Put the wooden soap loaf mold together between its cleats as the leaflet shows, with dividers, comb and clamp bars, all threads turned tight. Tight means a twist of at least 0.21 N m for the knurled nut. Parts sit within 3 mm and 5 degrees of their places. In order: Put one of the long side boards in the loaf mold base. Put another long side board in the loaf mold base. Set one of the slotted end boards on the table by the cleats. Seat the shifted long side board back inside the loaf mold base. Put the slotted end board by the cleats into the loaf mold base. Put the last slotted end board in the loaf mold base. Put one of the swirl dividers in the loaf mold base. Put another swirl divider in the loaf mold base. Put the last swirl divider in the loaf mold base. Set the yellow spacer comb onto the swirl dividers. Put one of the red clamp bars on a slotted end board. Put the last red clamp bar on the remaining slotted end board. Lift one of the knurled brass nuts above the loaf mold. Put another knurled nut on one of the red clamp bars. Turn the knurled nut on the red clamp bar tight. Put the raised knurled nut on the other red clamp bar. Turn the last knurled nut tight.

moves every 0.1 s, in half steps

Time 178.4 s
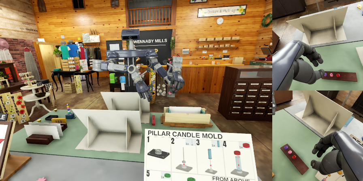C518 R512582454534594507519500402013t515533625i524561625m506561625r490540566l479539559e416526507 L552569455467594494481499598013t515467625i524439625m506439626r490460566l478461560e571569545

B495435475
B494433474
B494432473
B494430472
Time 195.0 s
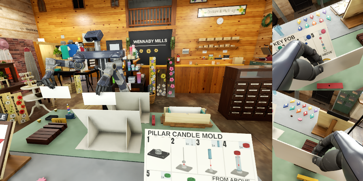C518 R330566497536593489486494401000t514542624i524554625m506553625r490543556l478542551e269522595 L426576478466594501507501600000t515458624i524447625m506447625r490458556l478458551e467591542

B496557501
B496560501
B496563500
B496565500
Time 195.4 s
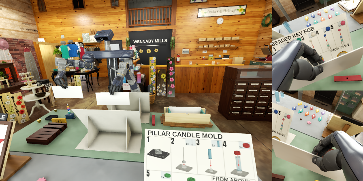C518 R357566495536593489486494401000t514542624i524554625m506553625r490543556l478542551e295522593 L453576476466594501507501600000t515458624i524447625m506447625r490458556l478458551e494591540

B495567501
B495569501
Ri496483492 B495571501
B495572500
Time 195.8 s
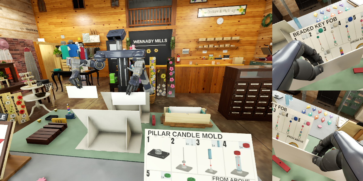C518 R388566493536593489487494401000t514542624i523554625m506553625r490543556l478542551e325522591 L484576474466594501506501600000t515458624i524447625m506447625r490458556l478458551e524591539

B495572500
B496572501
Ri497481491m499481488 B496572501
B495572500
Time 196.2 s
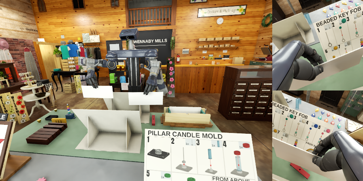C518 R420566491535593490487494401000t514541624i524553625m506553625r490543556l478542551e357522588 L517576472466594501506501600000t515458624i524447625m506447625r490458556l478458551e556591536

Ri497482491 B495571500
Ri495486493 B495570501
B495569501
Ri497483491 B495567501
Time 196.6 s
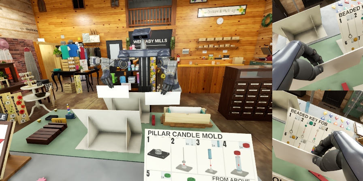C518 R448566489535593490487494401000t514542624i522554625m506553625r490543556l478542551e388522586 L544576470466594501506501600000t515458624i524447625m506447625r490458556l478458551e588591535

B496564500
B496562500
Ri496486493m498480487 B496559501
B496556501
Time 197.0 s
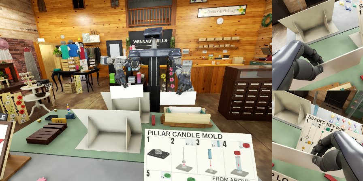C518 R476566487535593490487494401000t514541624i526552624m506553625r490543556l478542551e416522584 L572576468466594501506501600000t515458624i524447625m506447625r490458556l478458551e615591533

Ri495488494 B497553500
B497549500
B497545500
Rt504535480i495486493m497479486 B497541501
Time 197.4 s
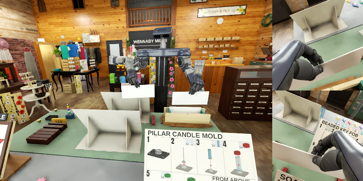C518 R500566485535593490487494401000t514542624i524553625m507554625r490543556l478542551e438522583 L597576467466594501506501600000t515458624i524447625m506447625r490458556l478458551e637591532

R497498503499500499500 B497537501
B498533500
Ri496484493 B498528500
B499523500
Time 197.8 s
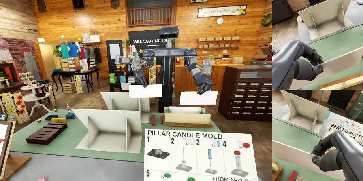C518 R514566485536593489487493401000t514542624i524553625m507553625r490543556l478542551e453523582 L611576466466594501506501600000t515458624i524447625m506447625r490458556l478458551e652591531

B499518500
B499513500
B499508500
hold
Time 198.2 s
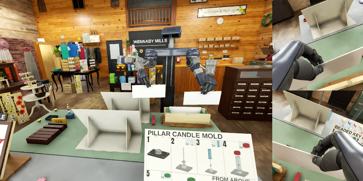C518 R519566484536593489487493401000t514542624i525553625m507553625r490543556l478542551e459523582 L616576466466594501506501600000t515458624i524447625m506447625r490458556l478458551e658591531

hold
hold
hold
R503498503t505535480i495485493
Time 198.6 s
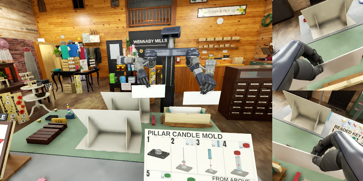C518 R518566484536593489487493401000t514542624i525553625m507553625r490543556l478542551e459523582 L615576466466594501506501600000t515458624i524447625m506447625r490458556l478458551e658591531

hold
hold
Ri497482491m498480487
hold
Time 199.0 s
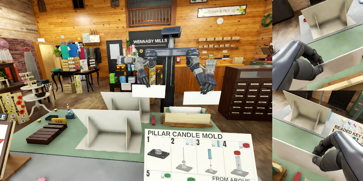C518 R519566484536593489487493401000t514542624i523553625m506553625r490543556l478542551e459523582 L615576466466594501506501600000t515458624i524447625m506447625r490458556l478458551e658591531

hold
R522504504i496484492m499480488
R545512505
R571518506501500501500
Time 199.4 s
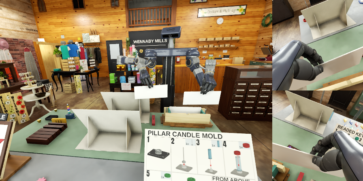C518 R525568485536593489487494401000t514541624i527551624m506554625r490543556l478542551e459522579 L615576466466594501506501600000t515458624i524447625m506447625r490458556l478458551e658591531

R587524506t505536480i494488494m499479487e513490428
R599528507e518494416
R602528507e525506406
R602528507e537516398
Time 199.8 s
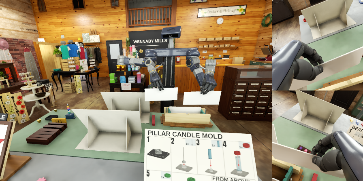C518 R546574486535593490487494401000t514541624i526552625m506554625r490543556l478542551e463522561 L615576466466594501506501600000t515458624i524447625m506447625r490458556l478458551e658591531

R600528508t506536480i494486493e545522396
R602528510e554526396
R603528508e569526395
R602528507e580528401
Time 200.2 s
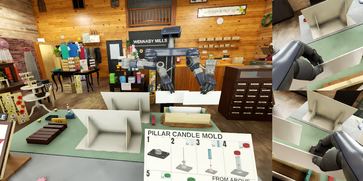C518 R568581487535593490487494401000t514541624i525553625m506553625r490543556l478542551e475527539 L615576466466594501506501600000t515458624i524447625m506447625r490458556l478458551e658591531

R599530507i495484492e586530413 Lt506463479i495519491r500499500
R599530507e591528422
R596530507e593526433 Le499498499
R580534507e583528451
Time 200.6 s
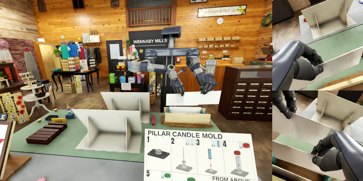C518 R590588488535593490487494401000t514541624i524553625m506553625r490543556l478542551e495533521 L615576466466594501506501600000t515458624i523446625m506447625r490457556l478458551e658591531

R562540508e565530467
R538536506e543526482
R517530504e523520492
R503516503
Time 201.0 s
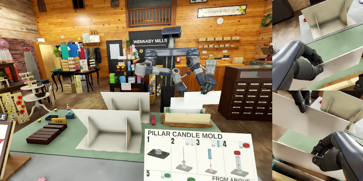C518 R597596488535593490487494401000t514541624i524553625m506553625r490543556l478542551e505538516 L615576466466594501506501600000t515458624i523446625m506447625r490457556l478458551e658591531

hold
hold
hold
R498504504499504499500
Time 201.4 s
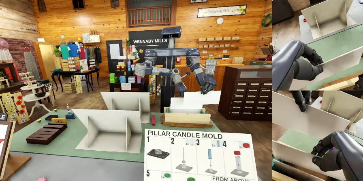C518 R597596488535593489487494401000t514541624i524553625m506553625r490543556l478542551e505539516 L615576466466594501506501600000t515458624i523446625m506447625r490457556l478458551e658591530

R498508504496508498500
R498510504496508498500
R497508503496508498500
R497506503
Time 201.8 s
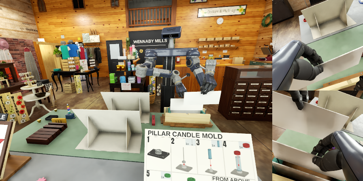C518 R597598488536592485481491402000t514541624i524553625m506553625r490543556l478542551e507542516 L615576466466594501506501600000t515458624i523446625m506447625r490457556l478458551e658591530

R497502503
hold
R499500501
R500504503
R497506503
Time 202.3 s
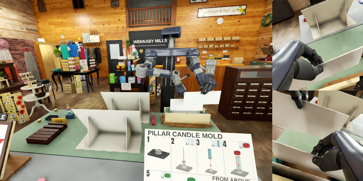C518 R597599488536592485481491402000t514541624i524553625m506553625r490543556l478542551e507542516 L615576466466594501506501600000t515458624i523446625m506447625r490457556l478458551e658591530

R493504504
R490502504
R496506504501500501500
R503510503501500504500
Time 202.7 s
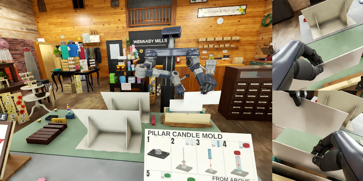C518 R596600489535592485481491402000t514541624i524553625m506553625r490543556l478542551e506543517 L615576466466594501506501600000t515458624i523446625m506447625r490457556l478458551e658591530

R504512502
R504512502e511502498
Rt507535480i495483491
hold
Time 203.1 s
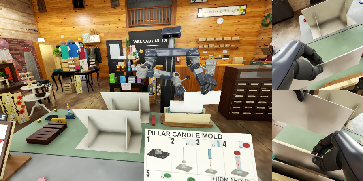C518 R597603488534593485481491402000t514541624i524553625m506553625r490543556l478542551e508544516 L615576466466594501506501600000t515458624i523446625m506447625r490457556l478458551e658591531

R500498503
hold
hold
hold
R499506501
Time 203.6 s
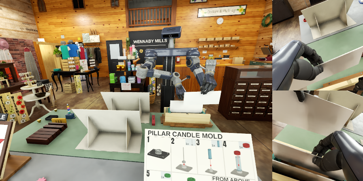C518 R597603488534593485481491402000t514541624i523553625m506553625r490543556l478542551e508544516 L615576466466594501506501600000t515458624i523446625m506447625r490457556l478458551e658591531

R499516501
R498526504
R498532504
R500536503e507516502
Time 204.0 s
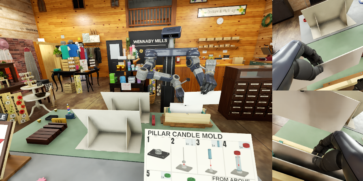C518 R597608489534593485481491402000t514541624i523553625m506553625r490543556l478542551e508547516 L615576466466594501506501600000t515458624i523446625m506447625r490457556l478458551e658591531

R500536503e508512500
R500536503 Lt505464479i496519490
R499534501
R497528503
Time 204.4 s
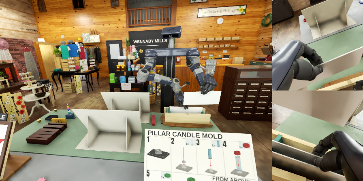C518 R597617488534593485481491402000t514541624i523553625m506553625r490543556l478542551e509551517 L615576466466594501506501600000t515458624i523446625m506447625r490457556l478458551e658591531

R497520503
hold
R500500503
R500500503501500501500
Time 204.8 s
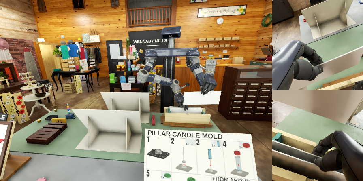C518 R597619489534593485481491402000t514541624i523553625m506553625r490543556l478542551e509553517 L615576466466594501506501600000t515458624i523446625m506447625r490457556l478458551e658591531

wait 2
Rt505528487i497487494m499484490
Rt502510496i499495498m500494497
Rt500499500i500501500m500501500
Rt500498500i500502500m499502500
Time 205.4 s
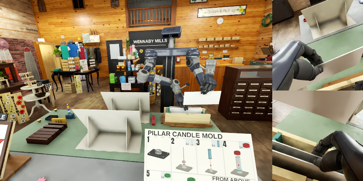C518 R597619489534593486481492402000t514540624i524554625m506554626r490543556l478542551e510553517 L615576466466594501506501600000t515458624i523446625m506447625r490457556l478458551e658591531

Rt500497500i500503500m499503500
hold
hold
R500502503t500498500i500499500
R500498503i500499500
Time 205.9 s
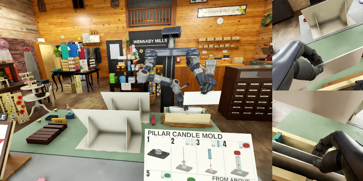C518 R597619488534593486481492402003t514538624i524556625m505557625r490543556l478542551e510553517 L615576466466594501506501600000t515458624i523446625m506447625r490457556l478458551e658591531

R500482503t500498500
R500460503e497476494
R500438503e495460491
R499422501i500501500m501501500r500498503l501498502e492458494
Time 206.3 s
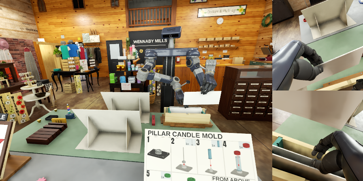C518 R597611489534593486481492402005t514536624i523556625m505557625r490543556l478542551e509548516 L615576466466594501506501600000t515458624i523446625m506447625r490457556l478458551e658591530

R499414501i500502501r500499503l501497504e490454495
R500412503t501499501r500498507l500498504e493452495
R500410503r500500504l500499503e494452497
R500412503i500501500r500499503e493452498
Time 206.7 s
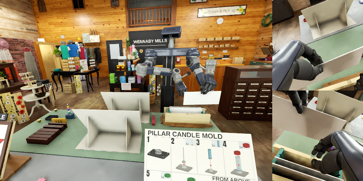C518 R597592489534593486481492402007t515535624i524558626m506558625r490541562l478540555e507538515 L615576466466594501506501600000t515458624i523446625m506447625r490457556l478458551e658591531

R498416504500498500500r500500502l500500502e492456500
R497424506500494500500t500497500i500504500m500504500e486460505 Le500500500
R490444509499488501500t500489500i500512500m500512500r500500502e470470512
R484466515497480500500t500485500i500514500m500515500r500500502l501500502e455482519
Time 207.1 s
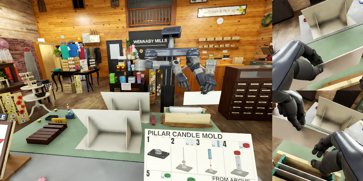C518 R596576490534593487486491401014t515532625i524562626m506562625r490541564l478540557e504529517 L615576466466594501506501600000t515458624i523446625m506447625r490457556l478458551e658592530

R478486520499470499500
R474500522499466501500r500499501
R474508524498464504500i500502500r500499501l500500501
R474508524498464504500
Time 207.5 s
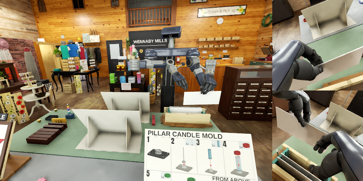C518 R591575493535593493507490401037t515521625i524573626m506573625r490540566l479539558e491529523 L615576466466594501506501600000t515458624i523446625m506447625r490457556l478458551e658591531

R475508526498464507500e445492540
R475508526497464508500e455484539 L500496503
R476506525497464508500 L504482507
R476506525497464511500 L508466514
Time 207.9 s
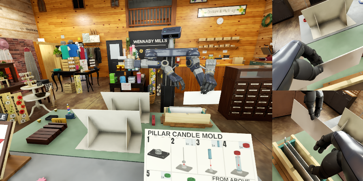C518 R585577499530595502537490408038t515520625i524573626m506573625r490540566l479539559e481527532 L615575466466594501506501600000t515458624i523446625m506447625r490457556l478458551e659591529

R476508525495464513500 L516454532
R479508525495466513500 L525448551500502500500e529476490
R479508525492466512500 L535448568499502501500e557470499
R478508526492466512500 L541450579499502501500e576464509
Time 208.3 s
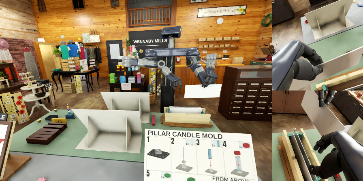C518 R580579504520598504561491422038t515520625i524573626m506573625r490540566l479539559e476523538 L620564476466594500506502600000t515458624i523446625m506447625r490457556l478458551e665586527

R479508527492466512500 L540452585500504500500e582458512
R479506525490466512500 L533452583500504500500e582450515
R476508525488466511500 L517454577499504501500e576444512
R476508527488466511500 L495458565499504501500e564440504
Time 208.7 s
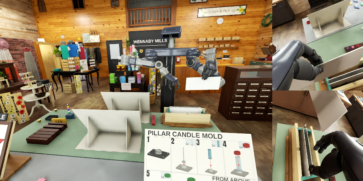C518 R575581509510599500580492441038t515520625i524573626m506573625r490540566l479539559e473520543 L627554493466594499508504600000t515458624i523446625m506447625r490457556l478458551e683576530

R476508527488466511500 L463472537500506500500e541438489
R476508525488466508500 L436486505500506500500e525440477
R476510525488464508500 L419500477499504501500e514440471
R475508526487464507500 L414510457499504501500e507440469
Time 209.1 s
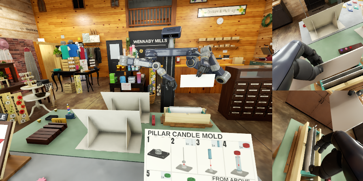C518 R569583515504600493593494464038t515520625i524573626m506573625r490540566l479539559e469522549 L615551495466594499512505599000t515458624i523446625m506447625r490457556l478458551e689562526

R476508527487466507500 L416518450e486460461
R476508527486466505500 L424524453497502503500e468488462
R476508527486466505500 L441534462
R475508529484466504500 L459546473
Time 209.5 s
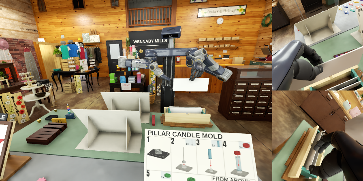C518 R564585520503599484599495490038t515520625i524573626m506573625r490540566l479539559e464527556 L599557485465594500514505599000t515458624i523446625m506447625r490457556l478458551e684557519

R476508527484466504500 L476556486
R476508527486466502500 L492564497
R476508527487464501500 L499570501e498564540
R475510526487464501500 L501570501t504464479m498518489
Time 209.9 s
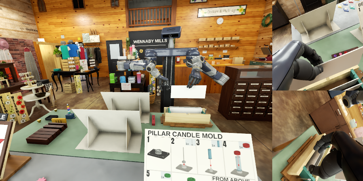C518 R558587525508596474598496517038t515520625i524573626m506573625r490540566l479539559e461535566 L596571483465594499514506599000t515458624i523446625m506447625r490457556l478458551e682568524

R472510526489464500500e494528541 L501570501500500500500
R472510526490464501500 L501570501
R475510526493464501500 L500568503
R475510526496464501500 L503564503
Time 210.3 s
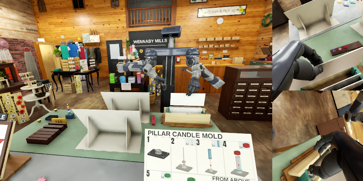C518 R553589530516594470590498543038t515520625i524573626m506573625r490540566l479539559e460541575 L596587483465594500514506599000t515458624i523446625m507447625r490457556l478458551e682579535

R474508524499464501500 L503552503e500530533
R475508523499466501500e500504503 L501538501e501520521
R481506518499472501500 L501520501e500510511
R487504512500480503500
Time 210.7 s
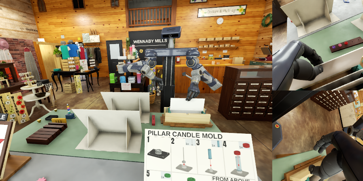C518 R548591535523594473577500564038t515520625i524573626m506573625r490540566l479539559e459543577 L596596483465594499514506599000t515458624i523447625m507447625r490457556l478458551e682584541

R494502508
hold
R500500503500500500500
hold
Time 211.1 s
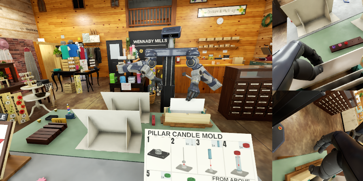C518 R547591536523594475574500567038t515520625i524573626m506573625r490540566l479539559e459543577 L596596483465594500514506599000t515458624i523447625m507447625r490457556l478458551e682584541

hold
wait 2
R504500502
hold
hold
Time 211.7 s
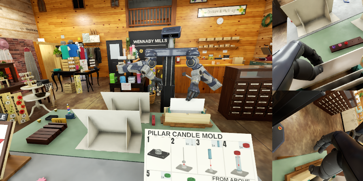C518 R547591536523594475574500567038t515520625i524573626m506573625r490540566l479539559e460543577 L596596483465594500514506599000t515458624i523446625m507447625r490457556l478458551e682584541

hold
L501504501
L503508503499498499500
L503510503497498497500
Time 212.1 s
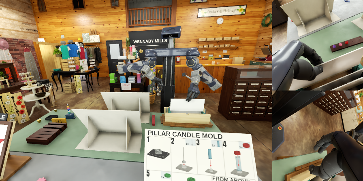C518 R547591536523594475574500567038t515520625i524573626m506573625r490540566l479539559e460543577 L596597483466594499513506599000t515458624i523446625m507447625r490457556l478458551e682584541

L501510504
L501506504
L503502503
L501504501
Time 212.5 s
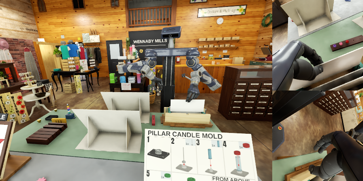C518 R547591536523594475574500567038t515520625i524573626m506573625r490540566l479539559e460543577 L597598483466594498513507599000t515458624i523446625m507447625r490457556l478458551e682585543

R501500501 L499508501
L494506503
L493504504
L497506503501498501500i496518491m498519488
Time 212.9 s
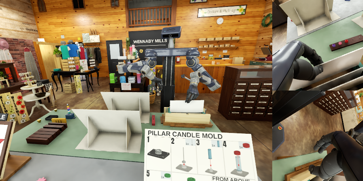C518 R547591535523594475574500567038t515520625i524573626m506573625r490540566l479539559e460543576 L595600483466594498513506599000t515458624i523446625m507447625r490457556l478458551e681586543

L504510502501498504500
L507512502
L507512502t505464479i494515492m499518489
hold
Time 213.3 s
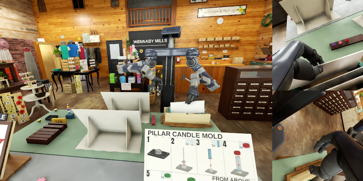C518 R547591536523594475574500567038t515520625i524573626m506573625r490540566l479539559e460543576 L596603483465594498512506599000t514458624i522446625m505447625r490457556l478458551e681588546

L503502503
Li499521490
Li501522489m499518490
L501498501
